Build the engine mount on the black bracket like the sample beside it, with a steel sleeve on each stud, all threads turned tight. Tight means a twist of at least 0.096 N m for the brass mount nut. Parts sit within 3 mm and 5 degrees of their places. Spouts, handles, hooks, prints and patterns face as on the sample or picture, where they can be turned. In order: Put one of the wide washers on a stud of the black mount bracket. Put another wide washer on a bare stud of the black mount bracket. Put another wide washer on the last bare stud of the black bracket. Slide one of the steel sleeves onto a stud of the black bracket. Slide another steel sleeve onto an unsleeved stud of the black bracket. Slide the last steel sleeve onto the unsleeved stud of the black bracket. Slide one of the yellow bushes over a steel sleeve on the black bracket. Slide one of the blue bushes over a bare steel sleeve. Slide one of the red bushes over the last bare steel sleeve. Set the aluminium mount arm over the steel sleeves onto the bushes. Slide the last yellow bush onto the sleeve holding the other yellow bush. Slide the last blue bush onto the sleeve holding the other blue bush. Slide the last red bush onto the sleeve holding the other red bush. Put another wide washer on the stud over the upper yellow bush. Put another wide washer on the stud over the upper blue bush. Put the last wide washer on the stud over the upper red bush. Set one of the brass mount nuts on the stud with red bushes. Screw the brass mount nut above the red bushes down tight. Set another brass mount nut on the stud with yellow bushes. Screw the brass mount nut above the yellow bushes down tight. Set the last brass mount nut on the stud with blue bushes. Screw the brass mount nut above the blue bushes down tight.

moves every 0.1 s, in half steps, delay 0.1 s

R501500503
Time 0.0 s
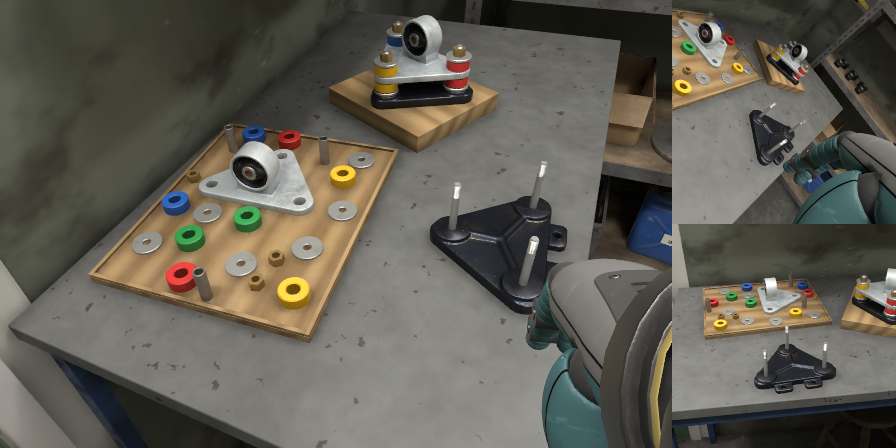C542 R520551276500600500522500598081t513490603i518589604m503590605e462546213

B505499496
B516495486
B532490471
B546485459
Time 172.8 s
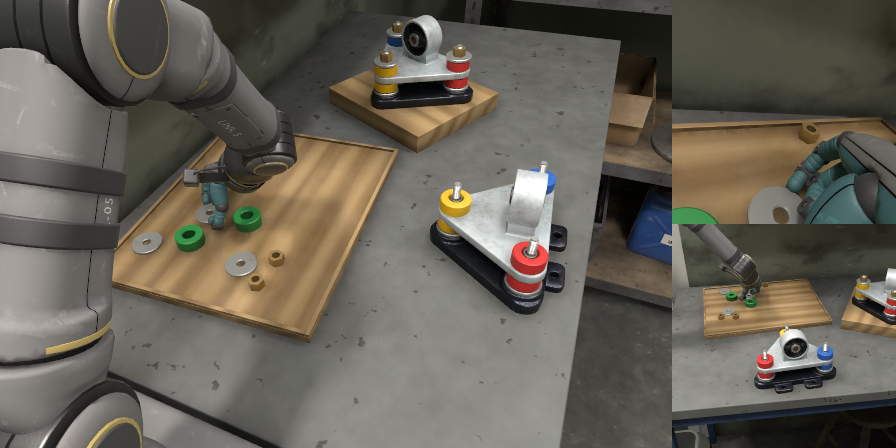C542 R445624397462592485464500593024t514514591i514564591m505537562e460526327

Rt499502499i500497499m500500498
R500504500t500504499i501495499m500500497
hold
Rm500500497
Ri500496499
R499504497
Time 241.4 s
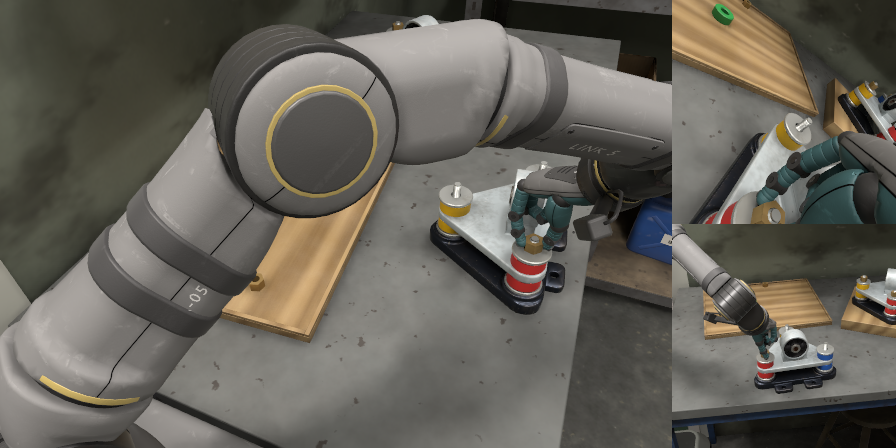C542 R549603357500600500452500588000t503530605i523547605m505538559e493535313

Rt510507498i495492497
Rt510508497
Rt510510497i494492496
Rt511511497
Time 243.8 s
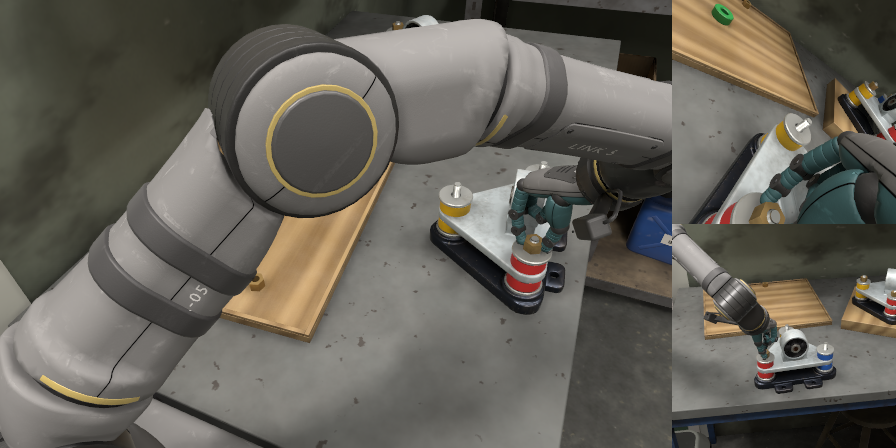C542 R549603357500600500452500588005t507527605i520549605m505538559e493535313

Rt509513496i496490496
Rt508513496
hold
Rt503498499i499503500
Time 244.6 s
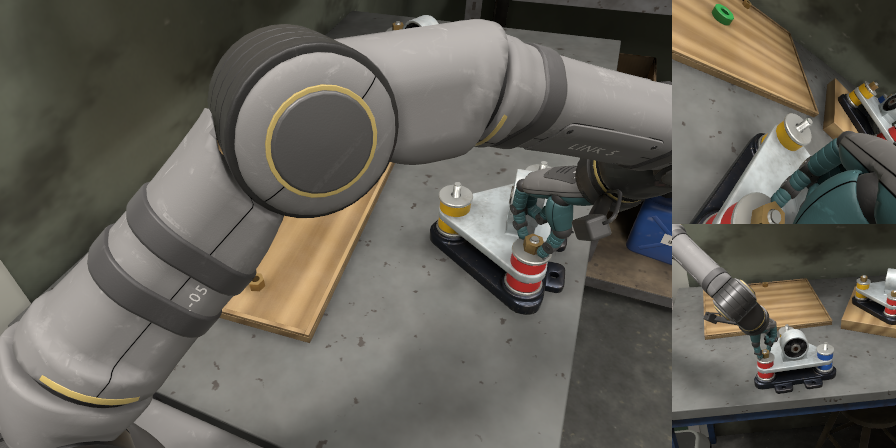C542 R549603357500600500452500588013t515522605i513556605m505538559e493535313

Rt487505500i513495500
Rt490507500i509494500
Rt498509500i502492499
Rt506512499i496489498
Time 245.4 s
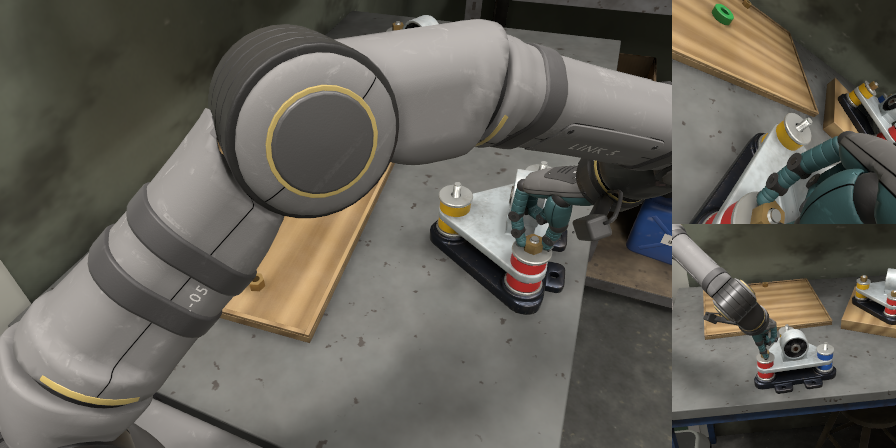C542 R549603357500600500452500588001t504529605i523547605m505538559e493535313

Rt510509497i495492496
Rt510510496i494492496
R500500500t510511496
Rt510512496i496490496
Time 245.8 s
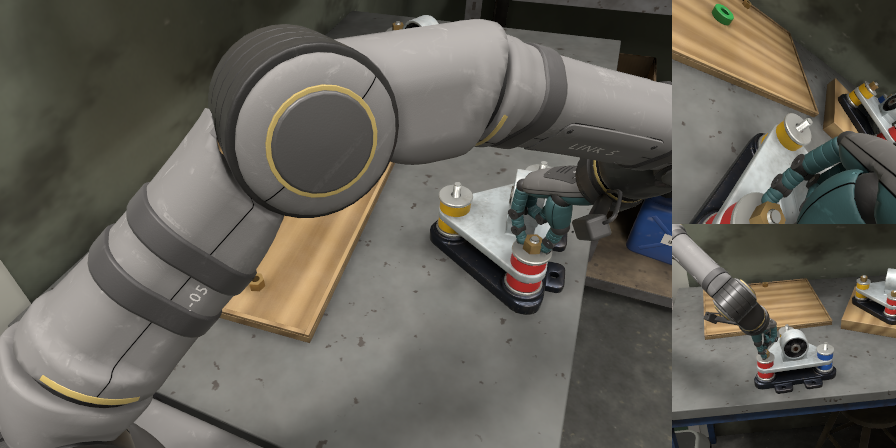C542 R549603357500600500452500588005t508526605i519550605m505538559e493535313

Ri497489496
Rt507513496
Rt503500500i498502500
Rt502497499i499505500
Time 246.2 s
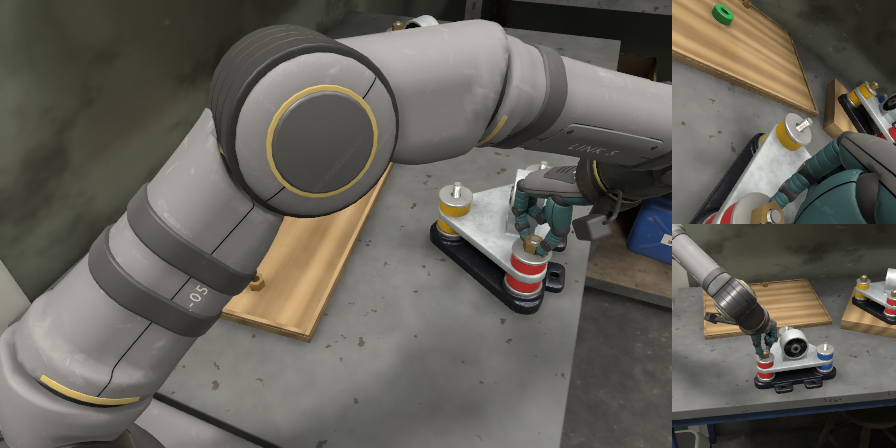C542 R549603357500600500452500588007t514525605i513552605m505538559e493535313

Rt501496499i500505500
Rt497497500i503503500
Rt491500500i509500500
Rt487504500i512496500
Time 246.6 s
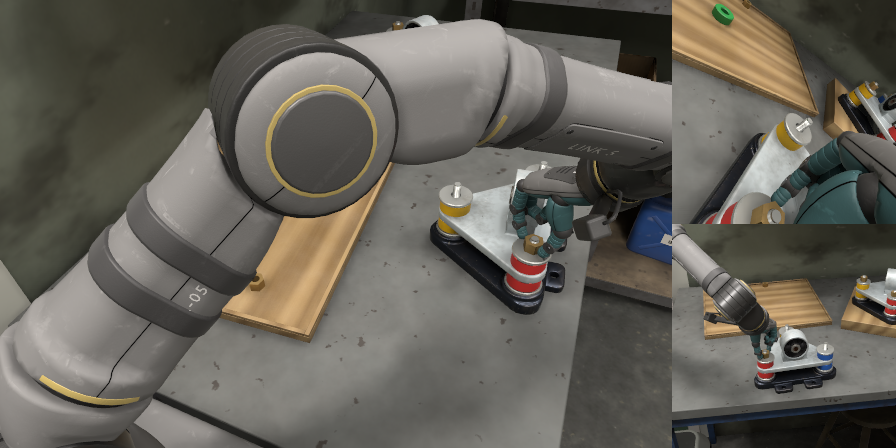C542 R549603357500600500452500588013t514522605i514556605m505538559e493535313

Rt488506500i512494500
Rt495507500i505493500
Rt503510499i498490498
Rt509513498i493488496
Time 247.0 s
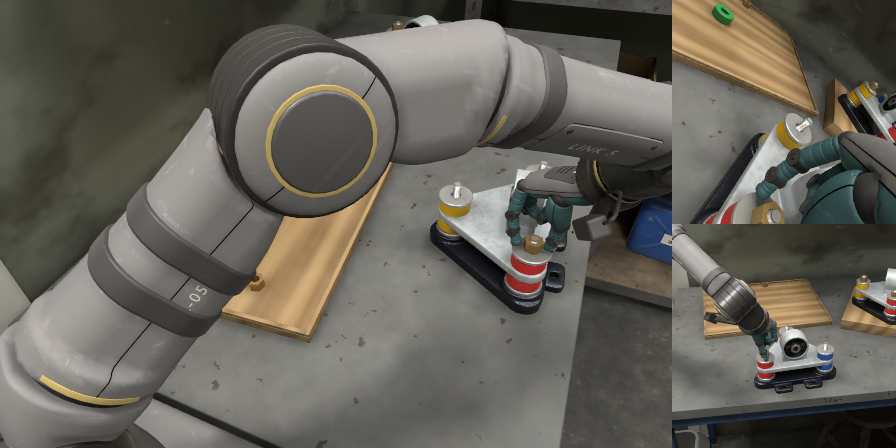C542 R549603357500600500452500588004t502527605i526550606m505538559e493535313

Rt511509499
hold
Rt510508498i495492497
Rt510509498
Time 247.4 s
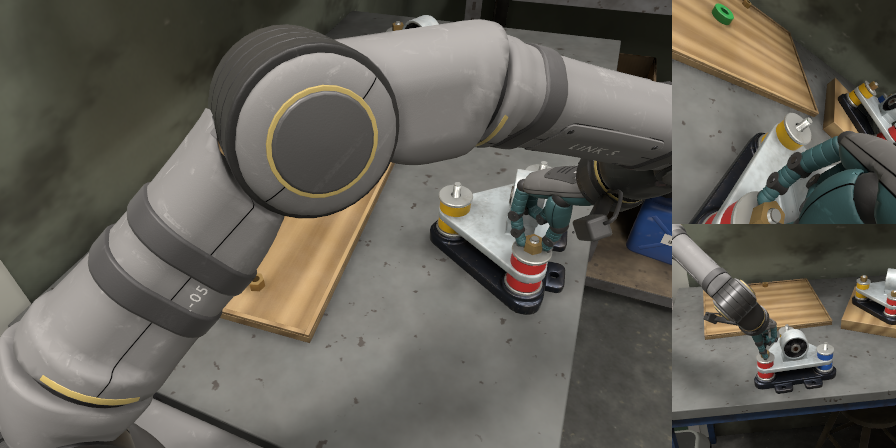C542 R549603357500600500452500588002t505529605i523548605m505538559e493535313

Rt510509497i494492496
Rt510511496
Rt510512496i495490496
Rt509513496
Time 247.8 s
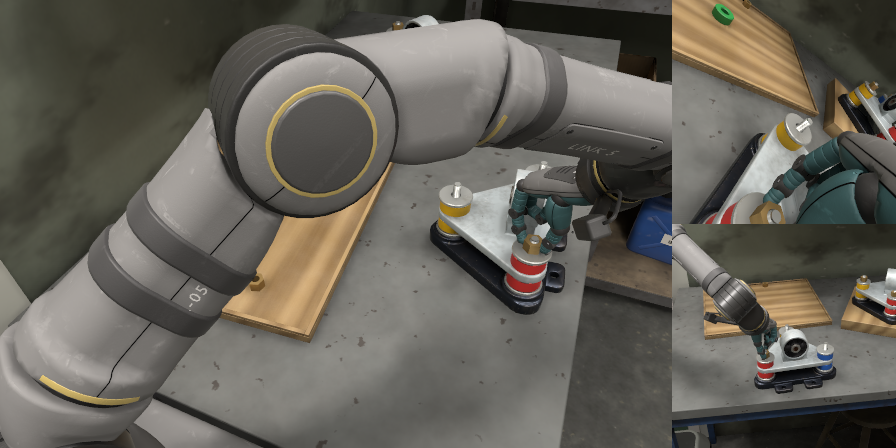C542 R549603357500600500452500588006t509526605i518551605m505538559e493535313

Rt508513496i498489496
R500500500t503500500i497501500
Rt502498500i498503500
Rt502496499i499505500
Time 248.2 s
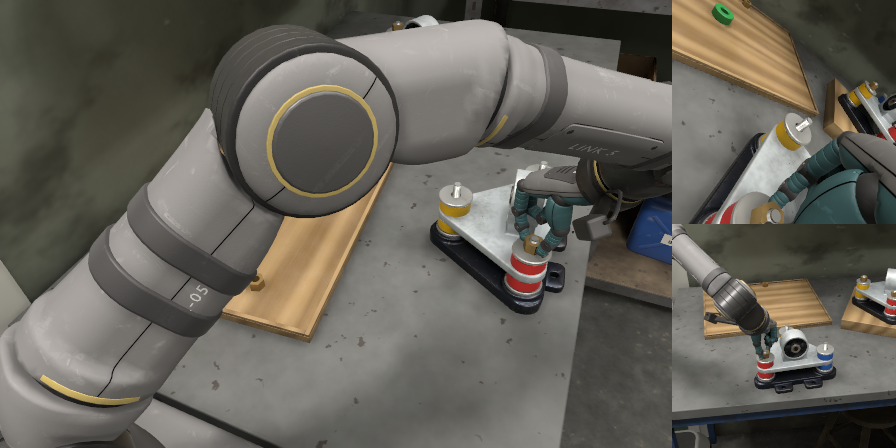C542 R549603357500600500452500588008t514525605i513553606m505538559e493535313

Rt499497499i501504499
Rt494498500i507502500
Rt488502500i511498500
Rt487505500i512495500
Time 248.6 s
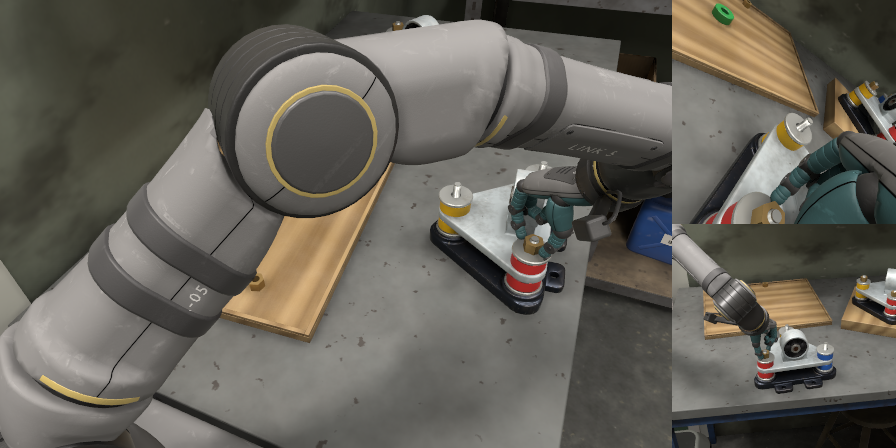C542 R549603357500600500452500588013t511521605i516557605m505538559e493535313

Rt492507500i508493500
Rt500509500i501491499
Rt507512498i495488497
Rt510513498i493487496
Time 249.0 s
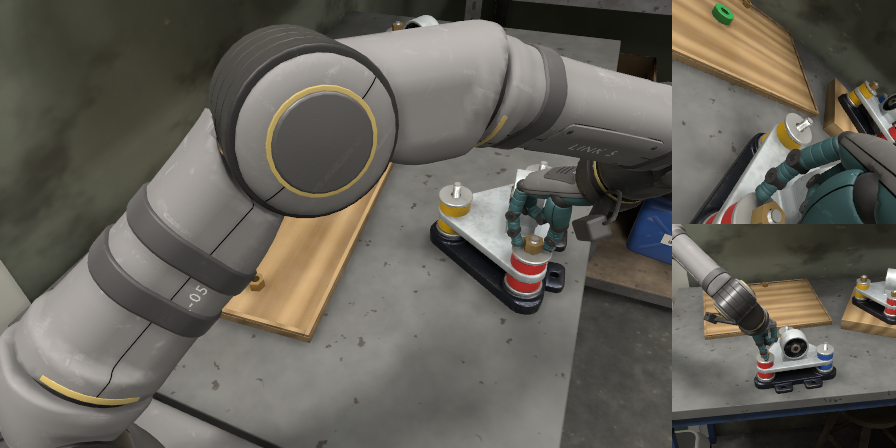C542 R549603357500600500452500588002t502528605i525549605m505538559e493535313

Rt510508498i494492497
Rt510507499
Rt510508498
Rt510509497i495492496
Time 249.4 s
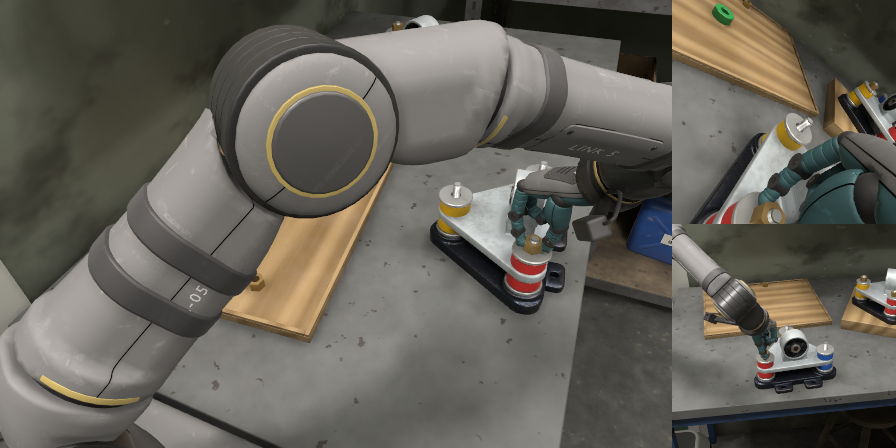C542 R549603357500600500452500588003t505528605i522548605m505538559e493535313

Rt510511496
Rt510511496i495491496
Rt509512496
Rt508513496i497489496
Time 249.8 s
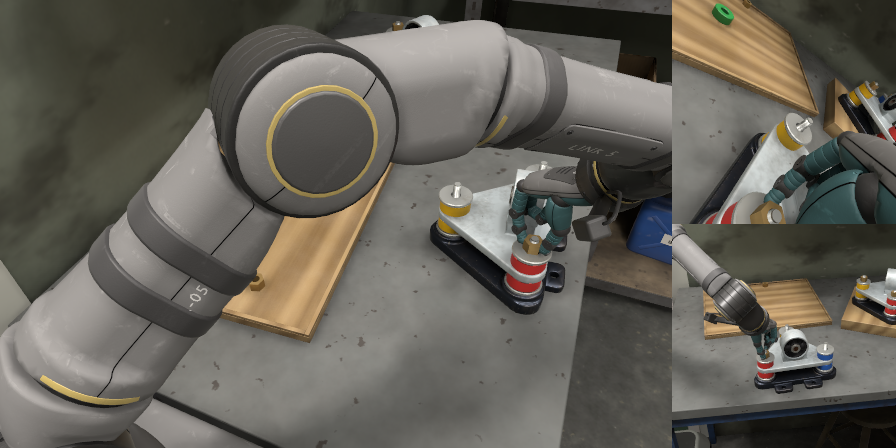C542 R549603357500600500452500588006t510526605i517551605m505538559e493535313

hold
Rt503499500i498502500
Rt502496500i499505500
Rt501496500i500505500
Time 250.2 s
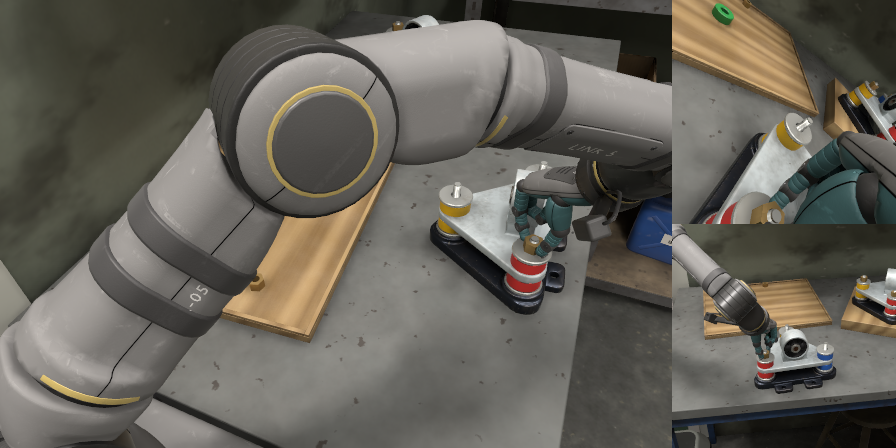C542 R549603357500600500452500588009t514524605i513553605m505538559e493535313

Rt496497500i504503500
Rt490501500i509500500
Rt486505500i512496500
Rt489507500i510494500
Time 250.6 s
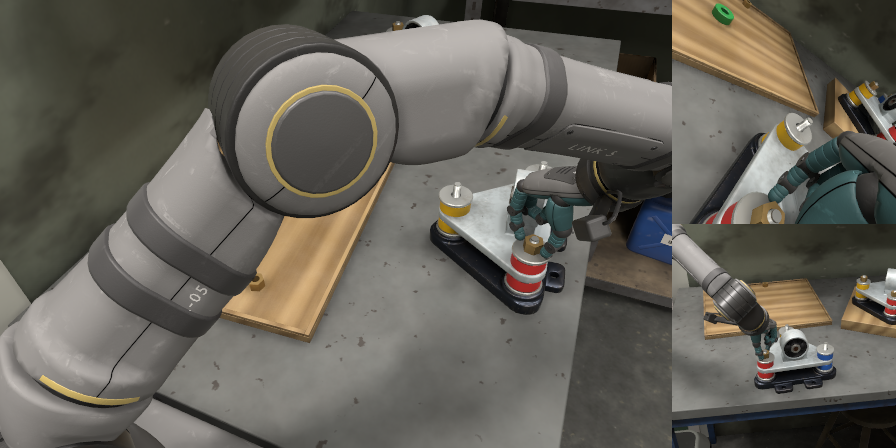C542 R549603357500600500452500588013t509522605i519556605m505538559e493535313

Rt496508499i504492499
Rt505511499i497489498
Rt509513498i493487497
Rt511508499i494491497
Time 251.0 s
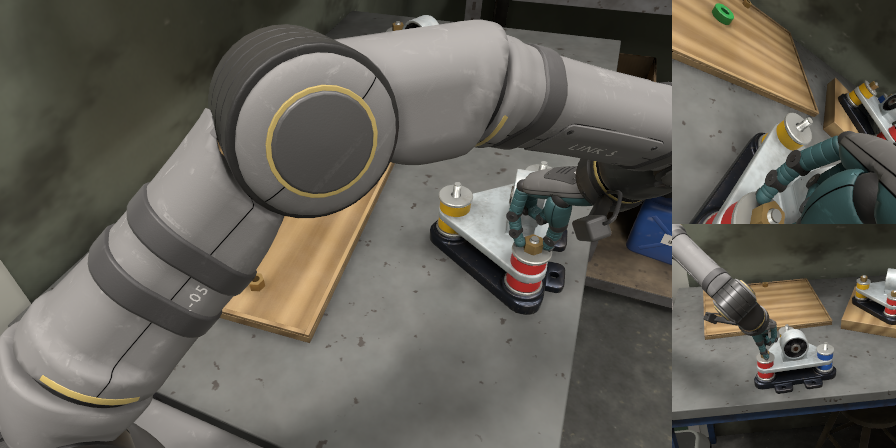C542 R549603357500600500452500588000t503530605i524547605m505538559e493535313

hold
Rt511508498i496492496
Rt510509497i495492496
Rt510510497
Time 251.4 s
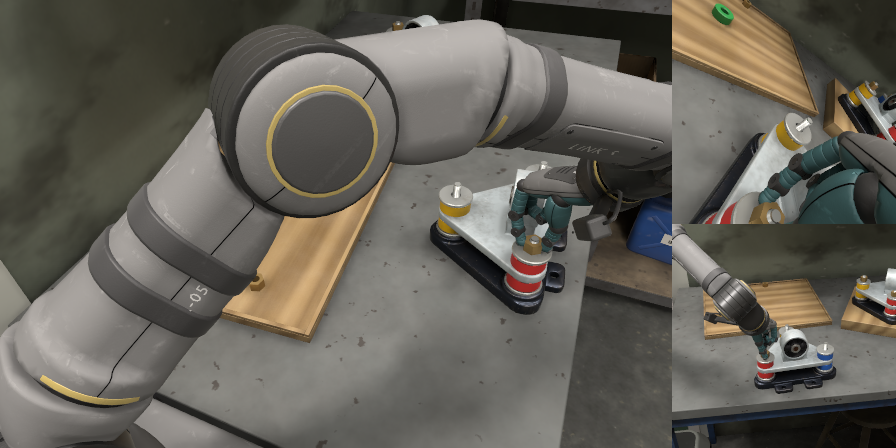C542 R549603357500600500452500588003t505528605i522548605m505538559e493535313

Rt510511496i495491496
R500500500t510512496i496490496
hold
Rt508513496i498489496
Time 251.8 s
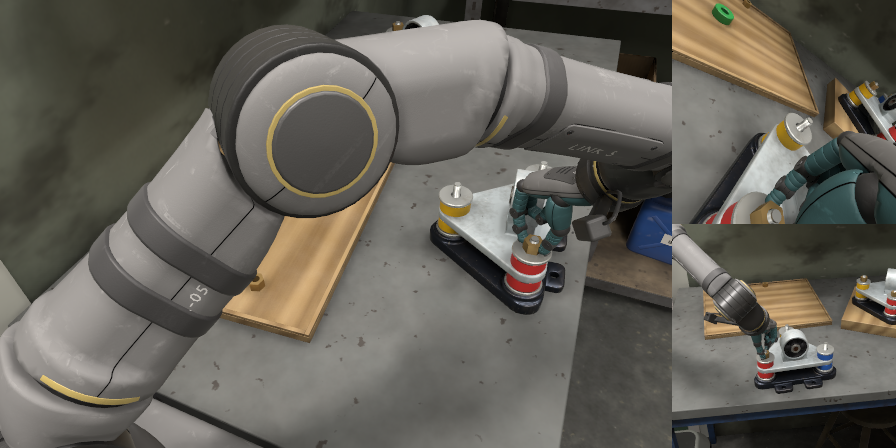C542 R549603357500600500452500588007t511526605i516551605m505538559e493535313

Rt504500499i498501500
Rt502497499i498504500
Rt501496500i499505500
Rt498497500i502504500
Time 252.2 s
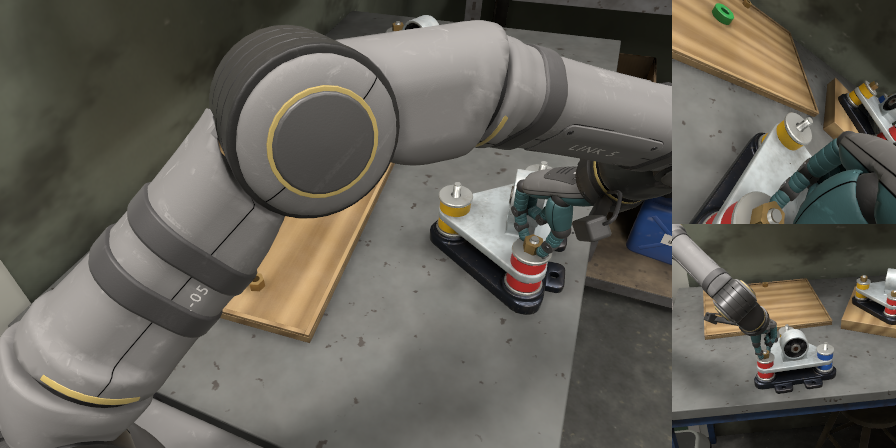C542 R549603357500600500452500588010t514524605i513554605m505538559e493535313

Rt492499500i507501500
Rt488503500i512497500
Rt487506500i512494500
Rt493507500i507493500
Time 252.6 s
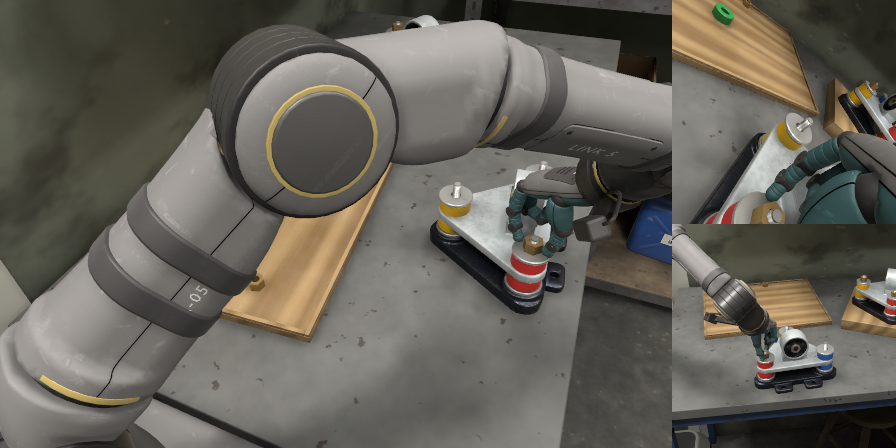C542 R549603357500600500452500588011t506523605i522555606m505538559e493535313

Rt501510499i499491498
Rt508512498i494488496
Rt510512498i493488496
Rt510507499i495492498
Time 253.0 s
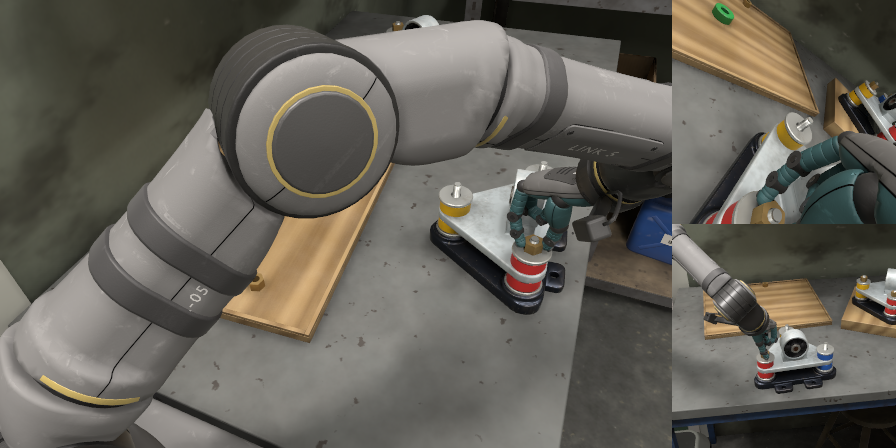C542 R549603357500600500452500588000t503530605i524547604m505538559e493535313

Rt510507499
Rt511508498i496492497
Ri495492496
Rt511510496
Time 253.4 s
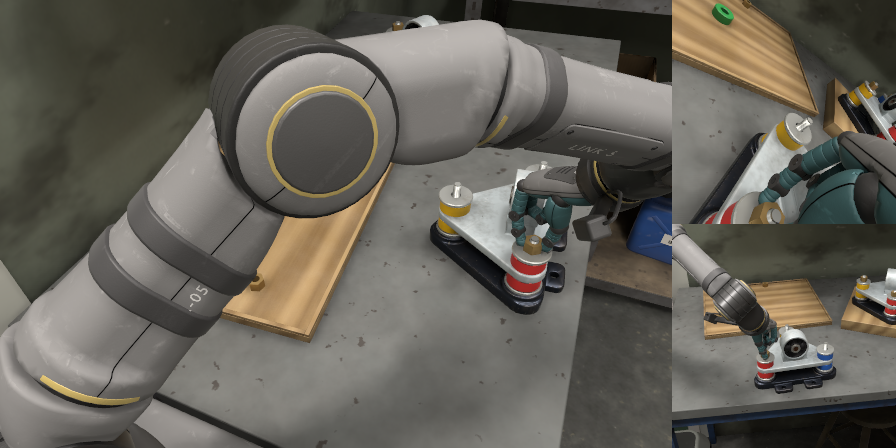C542 R549603357500600500452500588003t506528605i522549606m505538559e493535313

Ri495491495
Rt510512496i496490496
hold
hold
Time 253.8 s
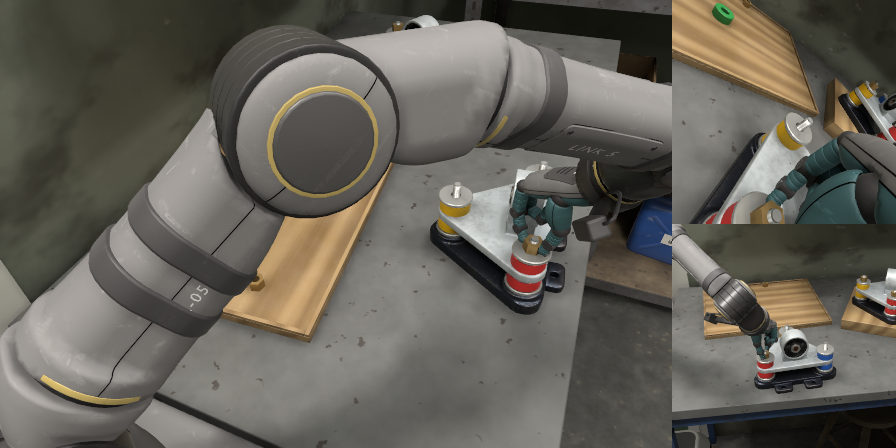C542 R549603357500600500452500588007t511526605i515551605m505538559e493535313

Rt503498500i498503500
Rt502496500i498505500
Rt501496500i500505500
Rt495498500i505502500
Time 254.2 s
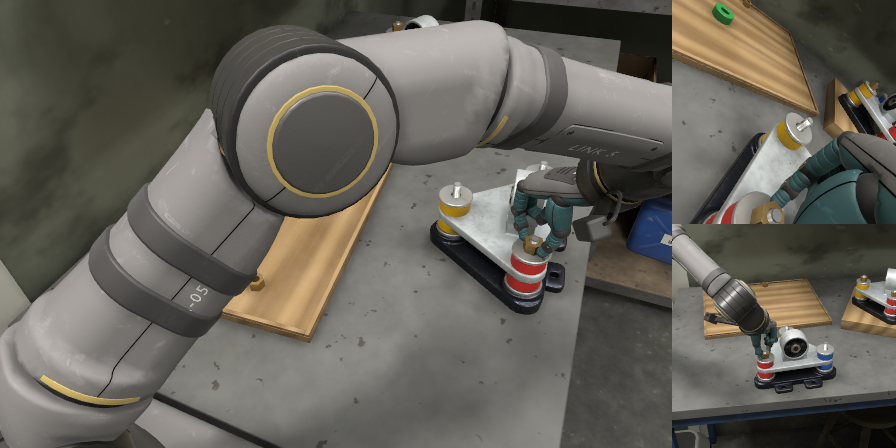C542 R549603357500600500452500588011t515523605i513555605m505538559e493535313

Rt489501500i510499500
Rt486505500i512495500
Rt490507499i509494499
Rt498509499i502492499
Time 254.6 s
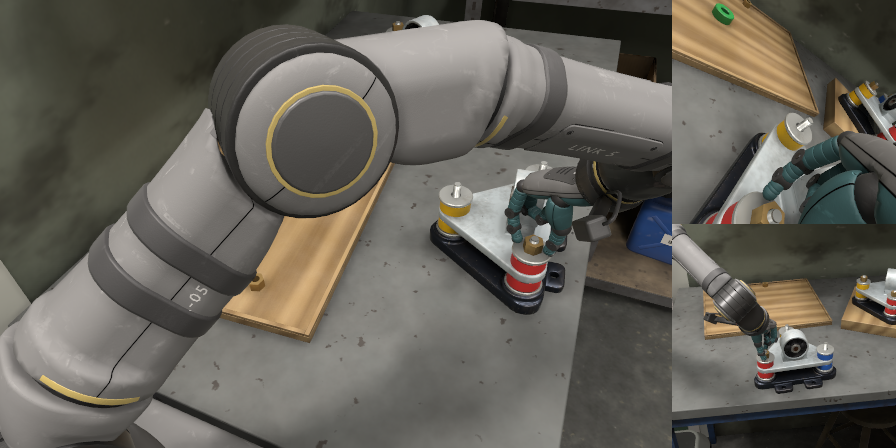C542 R549603357500600500452500588010t503524605i524554606m505538559e493535313

Rt506511499i496489498
Rt510512498i494487497
Rt511508499i495492497
hold
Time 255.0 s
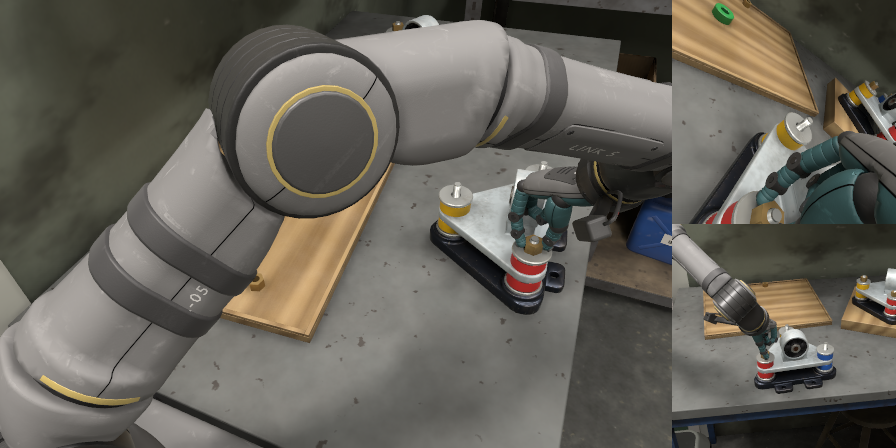C542 R549603357500600500452500588000t503530605i524547605m505538559e493535313

Rt511507498i495492496
Rt510509497i495492496
Rt511510496i495491496
Ri495491496
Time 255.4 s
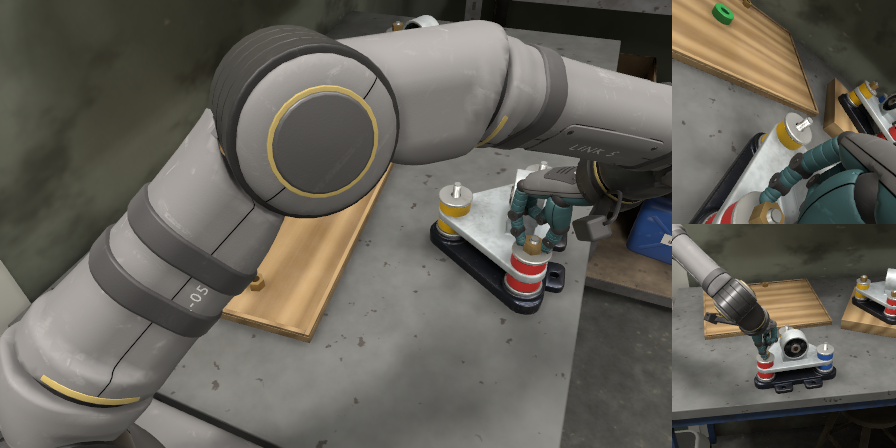C542 R549603357500600500452500588004t506527605i521549605m505538559e493535313

R500500500t510512496i495490496
Rt509513496
Rt508513496
Rt503500500i498502500
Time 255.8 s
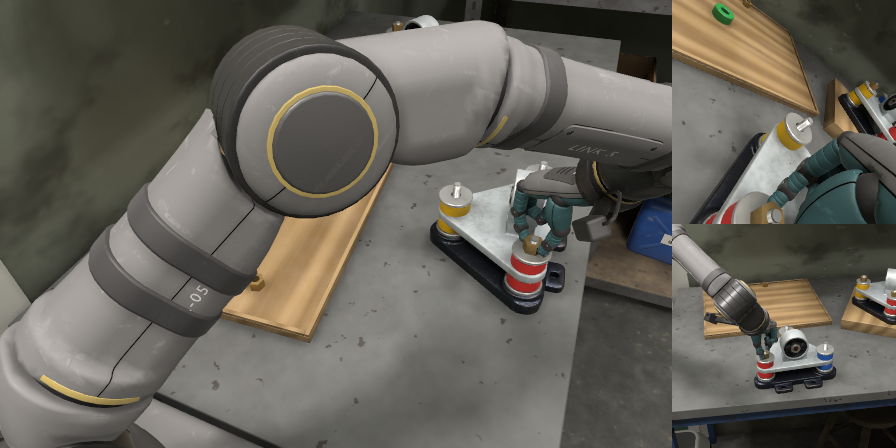C542 R549603357500600500452500588007t512525605i514552605m505538559e493535313

Rt502496499i499505500
hold
Rt497497500i503503500
Rt491500500i508500500
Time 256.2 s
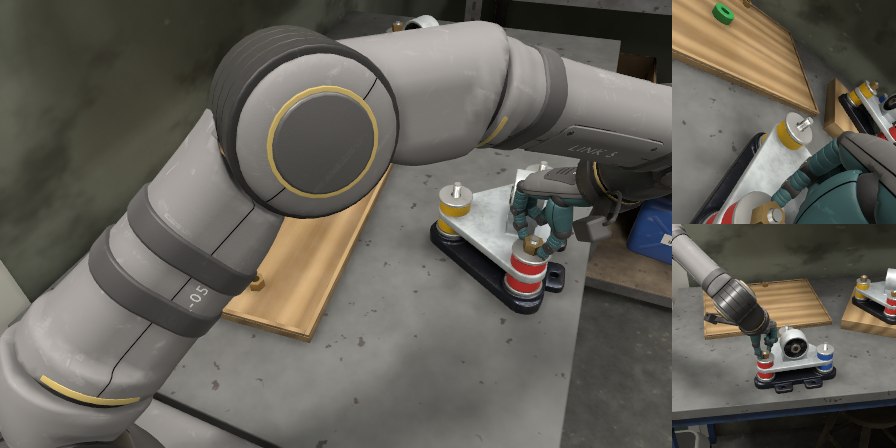C542 R549603357500600500452500588012t515522604i513556605m505538559e493535313

Rt487504500i512497500
Rt488506500i511495500
Rt495508500i506493500
Rt503510499i498490498
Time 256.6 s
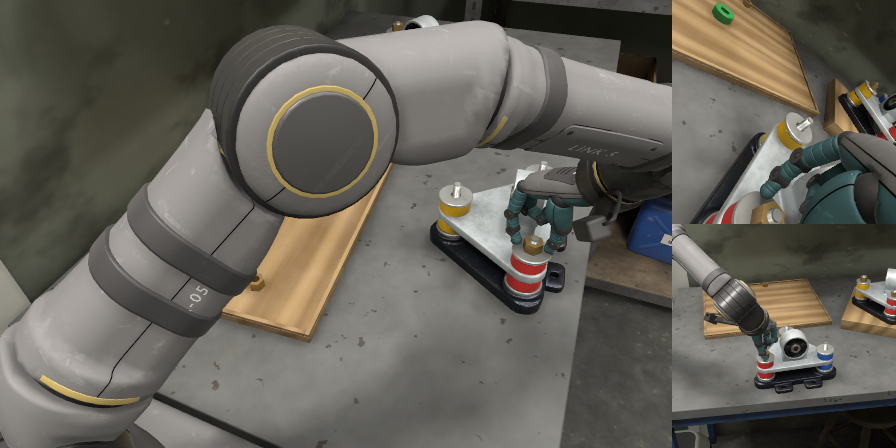C542 R549603357500600500452500588008t502525605i525553605m505538559e493535313

Rt509513498i494487496
Rt511508499i494490497
hold
hold
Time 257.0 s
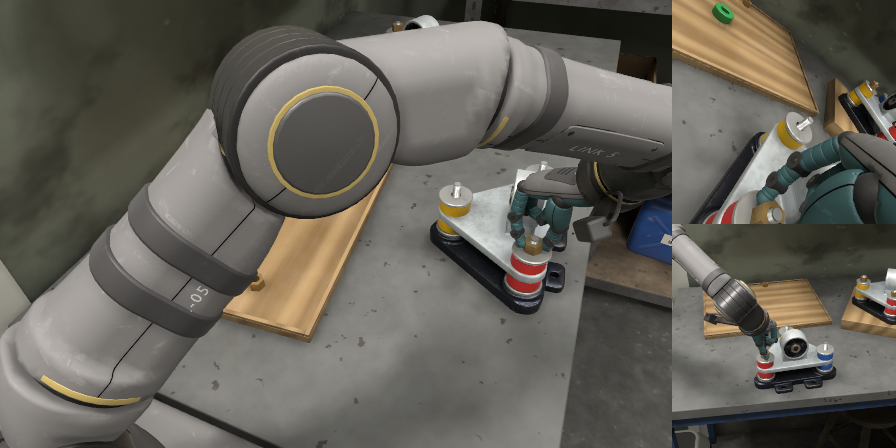C542 R549603357500600500452500588000t504530605i523548605m505538559e493535313

hold
Rt509509498i495492497
Ri495492496
Rt509509497
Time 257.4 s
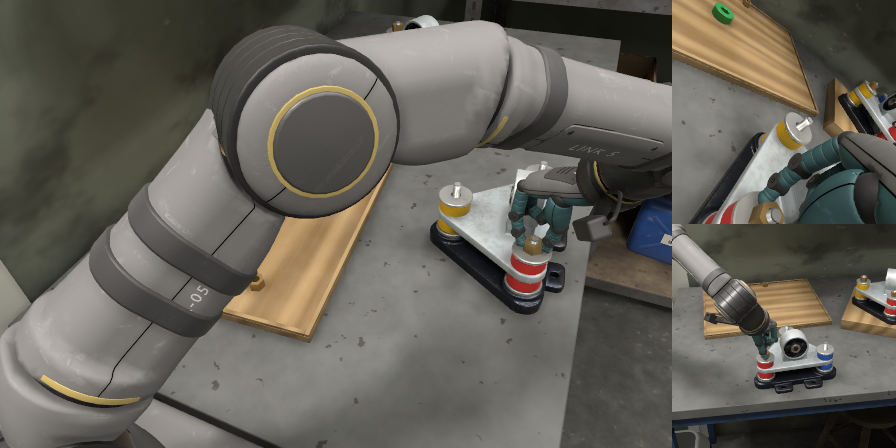C542 R549603357500600500452500588003t505528605i522549606m505538559e493535313

Rt509510497
Ri497491496
Rt501500500i499501500
Rt499498500i501503500
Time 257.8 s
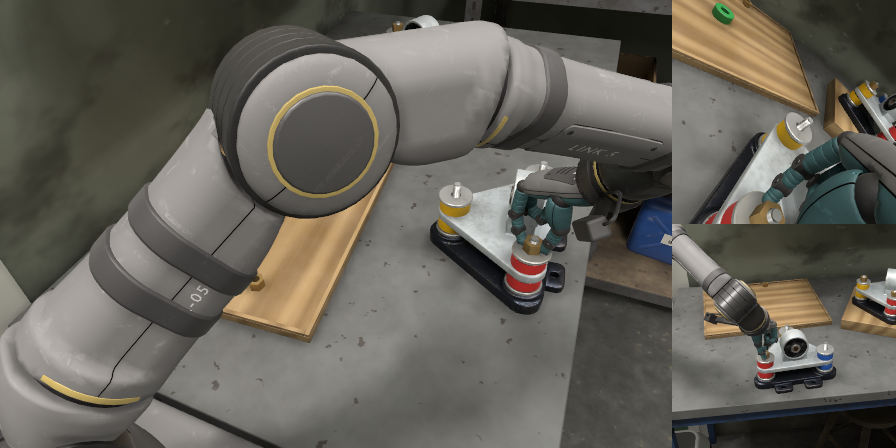C542 R549603357500600500452500588005t508526605i519550605m505538559e493535313

Rt498496500i502505500
Rt498498500i503503500
Rt496500500i504501500
Rt495502500i505498500
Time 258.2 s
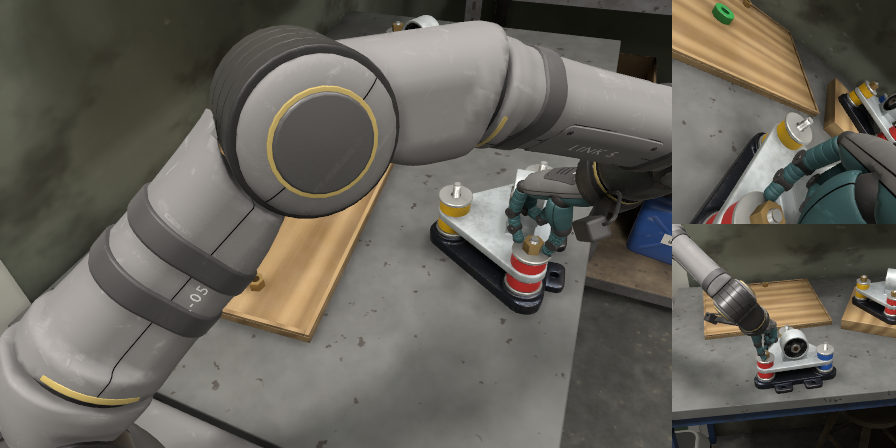C542 R549603357500600500452500588011t506523605i521555605m505538559e493535313

R500500500t494504500i505496500
Rt498505500i503495500
Rt503508499i498493499
Rt508511498i494489497
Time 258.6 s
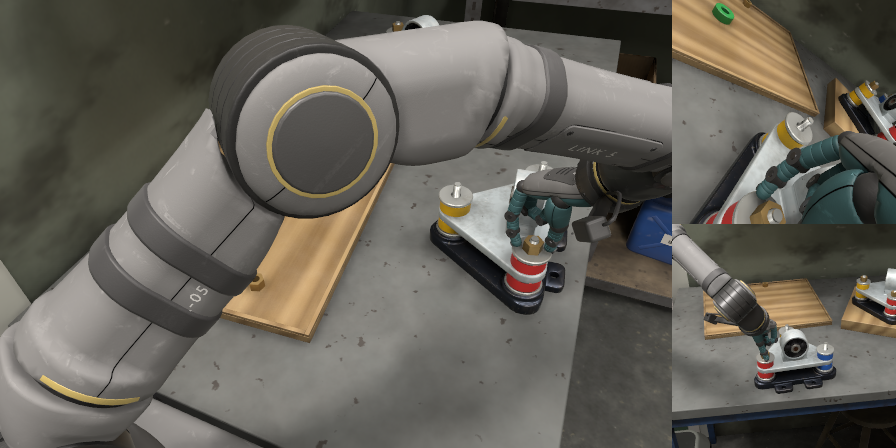C542 R549603357500600500452500588005t501527605i527551605m505538559e493535313

Rt510512498i493488496
Rt511508499i495491497
hold
hold
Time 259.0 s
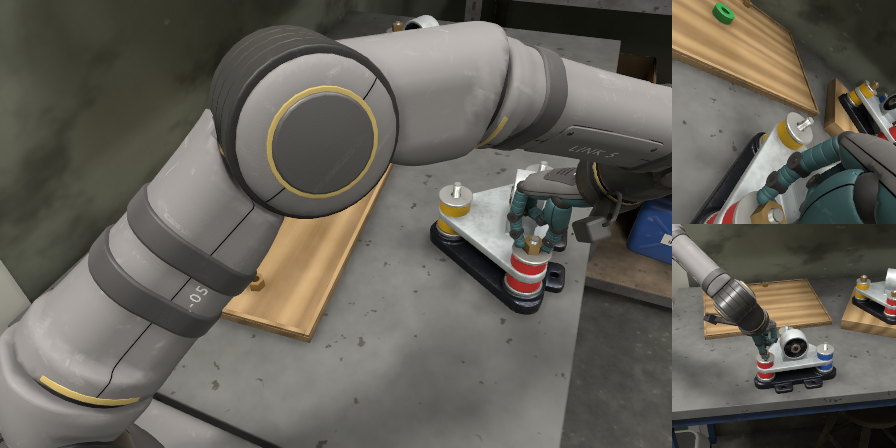C542 R549603357500600500452500588002t504528605i524549605m505538559e493535313

hold
hold
Ri495491497
hold
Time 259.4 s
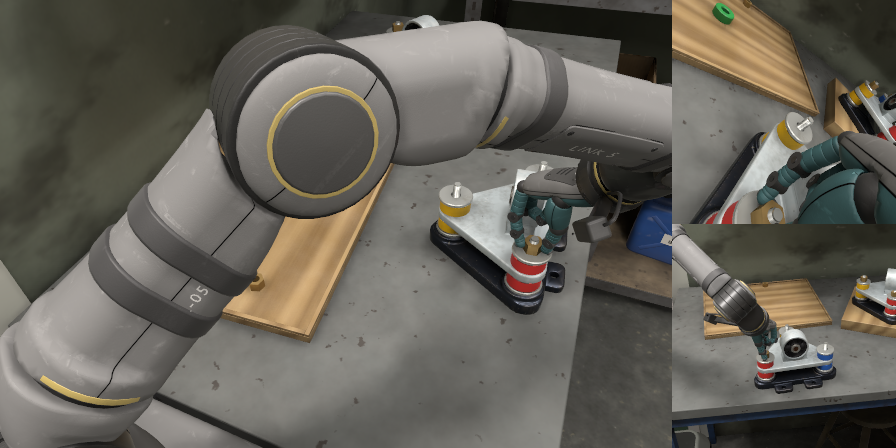C542 R549603357500600500452500588003t506527606i524549605m505538559e493535313

hold
hold
Rt504511497i498491496
Rt498505498i501497498
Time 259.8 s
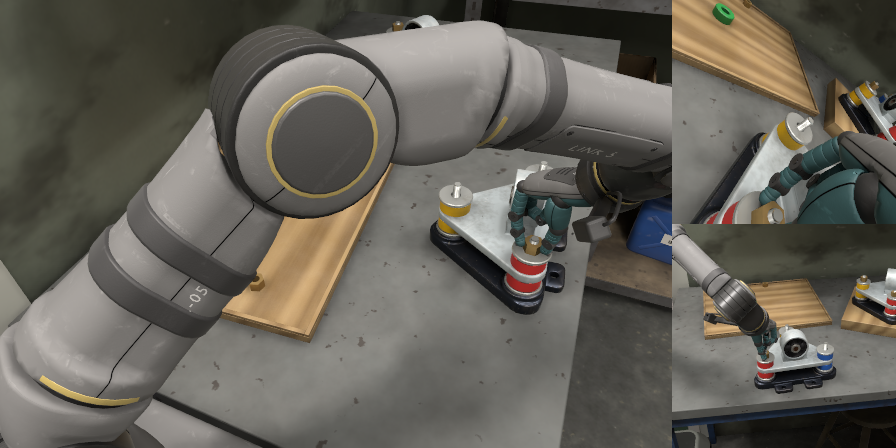C542 R549603357500600500452500588005t507526606i522550606m505538559e493535313

Rt494500499i504502500
Rt496499499i503503500
Rt501497500i498505500
Rt507496500i493506500
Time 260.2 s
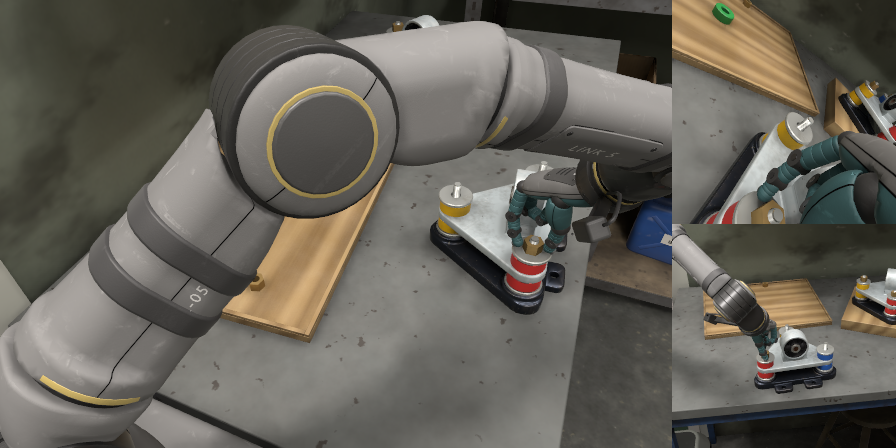C542 R549603357500600500452500588007t502526605i525551605m505538559e493535313

Rt511496500i490505500
Rt499500500i501500500
Rt501500500i498500500m500499501
Rt503499500i496501500m500499503
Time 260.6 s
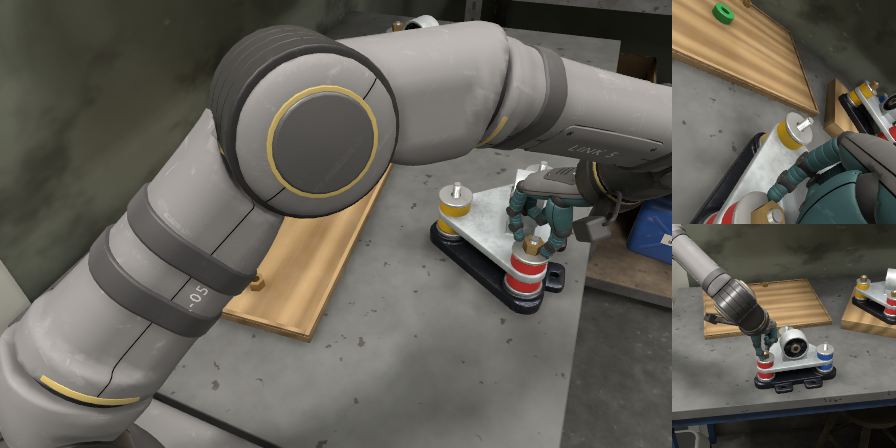C542 R549603357500600500452500588012t508523605i519556605m505538559e493535313

Ri493502500m500499503
R500500500500494500500t504497500i495502500
R500500500500484500500
R498498499500476500500i499501500
